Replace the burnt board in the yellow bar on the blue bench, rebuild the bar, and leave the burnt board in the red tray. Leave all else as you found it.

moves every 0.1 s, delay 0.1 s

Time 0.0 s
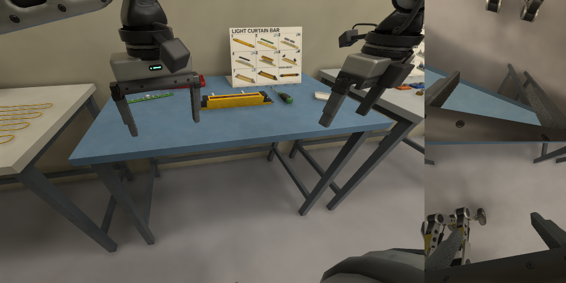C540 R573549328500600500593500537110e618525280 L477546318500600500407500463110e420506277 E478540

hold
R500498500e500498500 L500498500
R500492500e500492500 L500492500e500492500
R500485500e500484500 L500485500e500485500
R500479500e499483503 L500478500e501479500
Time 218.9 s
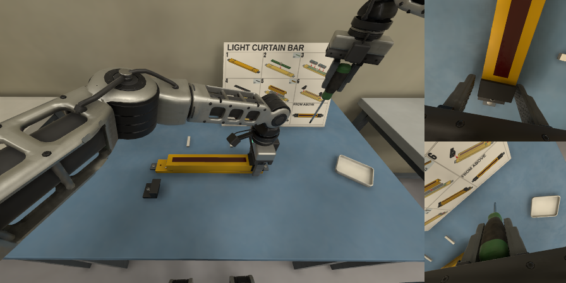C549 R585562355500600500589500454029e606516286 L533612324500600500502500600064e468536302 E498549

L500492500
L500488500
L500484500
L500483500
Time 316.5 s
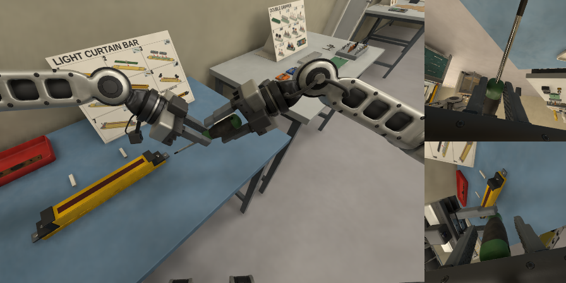C549 R501568319419559498559581502060e604555283 L497573319577564502498500600026e391525287 E498549

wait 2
R504497500
R511492500
R519486501 L494499500
R525481501 L481496501501501501500
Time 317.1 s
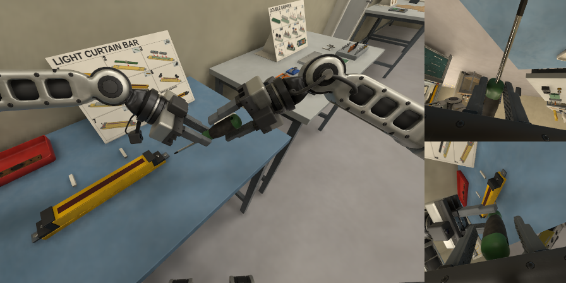C549 R505565319419559498559581501060e607553281 L497573319577564502498500600026e391525286 E498549

R528479501 L470497505502503503500
R529479501 L466501512504508507500
R526481501 L468508523506514512500
R520485501 L473516534508520517500e519495520
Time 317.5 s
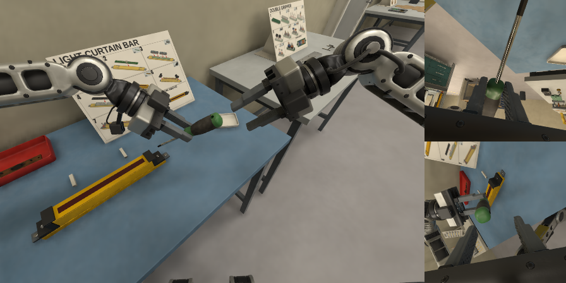C549 R518555319419559498559581502060e613548276 L482575327568574495514493599026e387526283 E498549

R513491501 L476521541509524520500e531493530
R506496501 L477522545509527521500e540496534
R502499500 L477524546508529520500e547499534
L477527544505529519500e552504531
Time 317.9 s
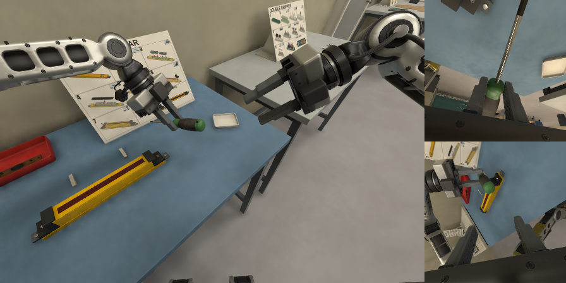C549 R521553319420559498559580502060e614546274 L473583343543589485550491586026e404524296 E498549

L479530539503526516500e553509526
L485537528502520512500
L491542518501512508500
L496542509501506504500
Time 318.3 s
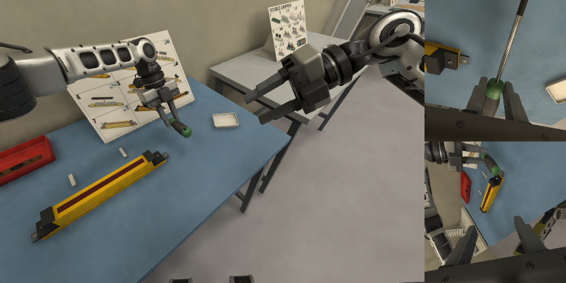C549 R521553319420559498559580501060e614546274 L466600356520595477575500566026e424532305 E498549

L499538503
L500532501
L500523501
L500511500
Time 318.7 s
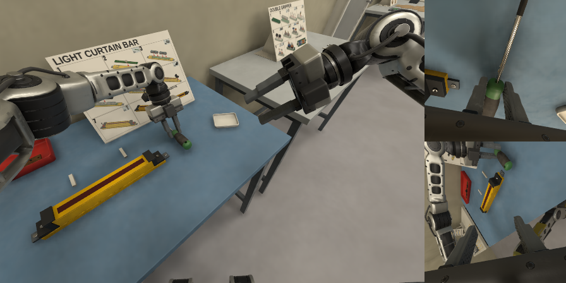C549 R521553319420559498559581502060e614546274 L466612357520595477576500566026e428540305 E498549

hold
hold
hold
L500501500
L500503500
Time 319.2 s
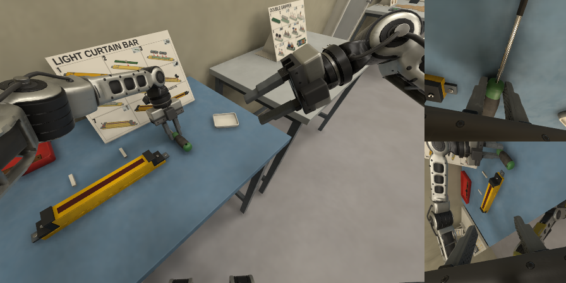C549 R521553319419559498559581502060e614546274 L466613357519596478575500566026e428540305 E498549

L500505500
L500505500
L500504500
hold
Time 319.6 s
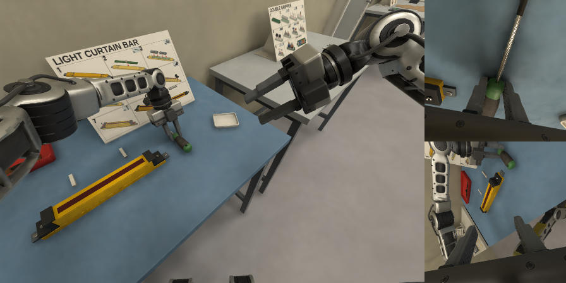C549 R521553319419559498559581502060e614546274 L466614357520595478575500566026e429541305 E498549

L500500500
hold
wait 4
L500500500500500500529
hold
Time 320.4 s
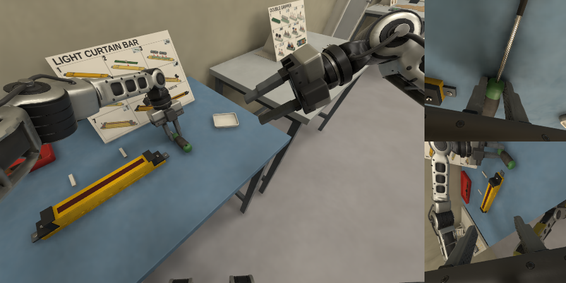C549 R521553319419559498559581502060e614546274 L466614357520595478575500566026e429541305 E498549

hold
hold
hold
hold
hold
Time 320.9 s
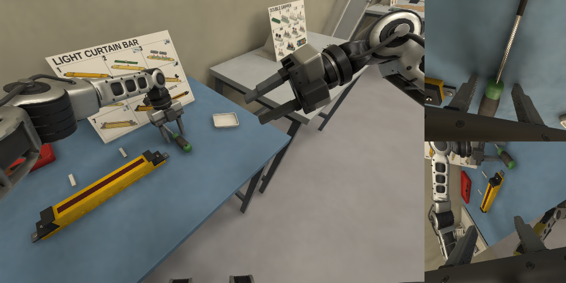C549 R521553319419559498559581502060e614546274 L466614357520595478575500566055e429541305 E498549

L499491502
L496479505
L495469505501500501500
L495463502503500503508
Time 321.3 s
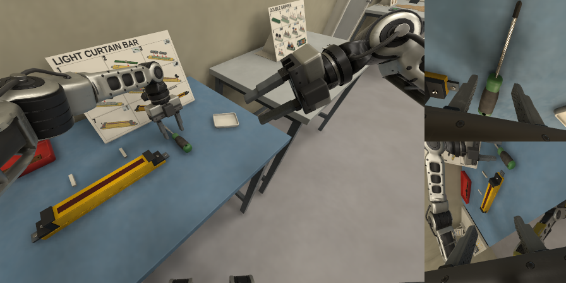C549 R521553319419559498559581502060e614546274 L464604358518596479575500566055e427537305 E498549

L497459495505500505500
Re500500500 L499459489507500507508e474465493
L501459484509500509500
L502460480511500510504
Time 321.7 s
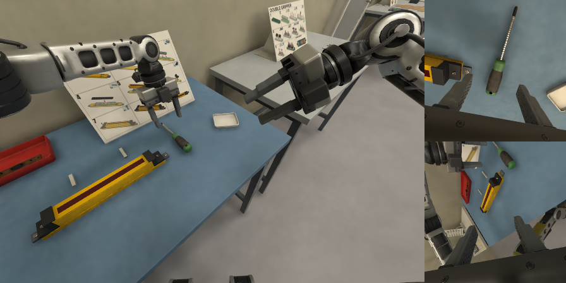C549 R521553319419559498559581502060e614546274 L464588354509599489575500566071e417523302 E498549

L503467482509500508500
L502476487506500506500
L502487493503500503500
hold
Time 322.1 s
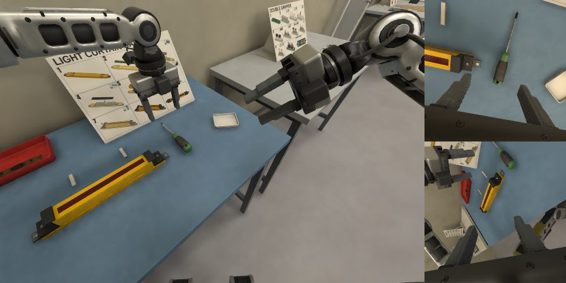C549 R521553319419559498559581502060e614546274 L465577348500600500575500566075e412514299 E498549

L500500500
hold
L500500500
hold
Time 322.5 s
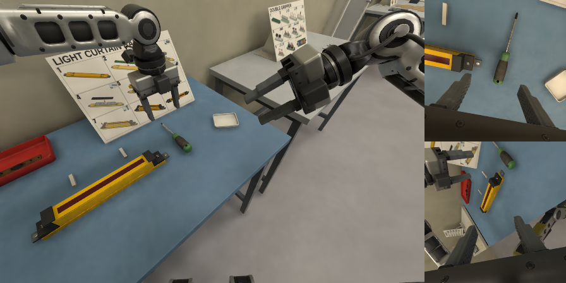C549 R521553319419559498559581502060e614546274 L465577348500600500575500566075e412514299 E498549

hold
hold
hold
hold
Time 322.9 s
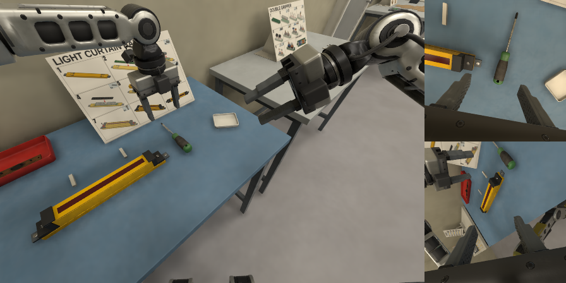C549 R521553319419559498559581502060e614546274 L465577348500600500575500566075e412514299 E498549

hold
hold
hold
hold
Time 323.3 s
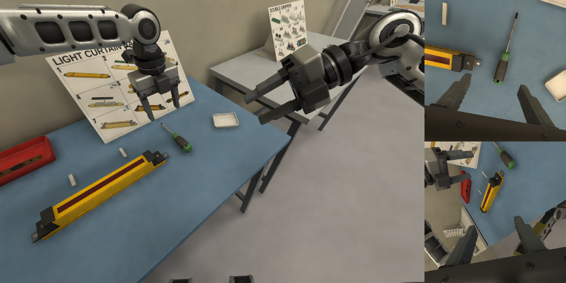C549 R521553319419559498559581502060e614546274 L465577348500600500575500566075e412514299 E498549

done
